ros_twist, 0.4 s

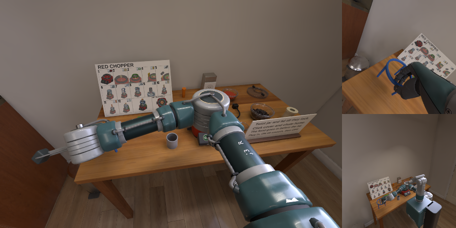R 477 209 125, 17 6 -98, 95 26 18, 1, tips 15 38 124, 24 54 125, 6 55 125, -10 41 57, -22 41 52. Base. Camera 137 -13 555, 74 -11 -67, -15 -99 0

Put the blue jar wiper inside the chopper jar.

twist: {linear: {x: 0.012, y: -0.092, z: 0.205}, angular: {x: 0.00, y: 0.00, z: 0.02}}
gripper: {position: 0.000}
thumb: {thumb_x: 0.000, thumb_y: 0.000, thumb_z: 0.000}
index: {index_x: 0.000, index_y: 0.000, index_z: 0.000}
middle: {middle_x: 0.000, middle_y: 0.000, middle_z: 0.000}
ring: {ring_x: 0.001, ring_y: 0.005, ring_z: -0.003}
little: {little_x: 0.000, little_y: 0.000, little_z: 0.000}
cmd_vel: {linear: {x: 0.000, y: 0.000}, angular: {z: 0.000}}
